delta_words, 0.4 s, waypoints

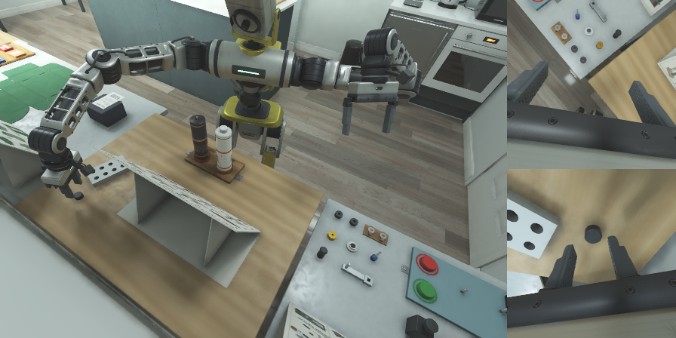R -525 657 457, -17 99 1, 0 1 -100, 44. L 335 400 509, 7 88 -47, -99 0 -16, 110. Base. Camera 704, 5 75 66, 100 -7 0

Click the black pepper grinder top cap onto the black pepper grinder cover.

R left 1 down 3 near 3 tipnear 1 L right 0
